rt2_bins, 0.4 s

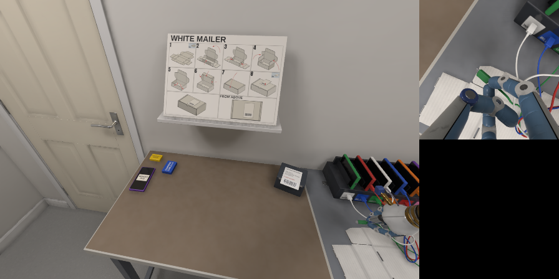R 463 -318 106, 40 16 -90, 10 -99 -13, 13, tips 0 28 99, 6 4 144, -7 4 144. Base. Camera 26 166 719, 79 13 -60, 17 -99 0

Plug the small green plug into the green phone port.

0 141 127 131 108 89 92 255 128 128 128 128 128 128 128 128 128 128 128 128
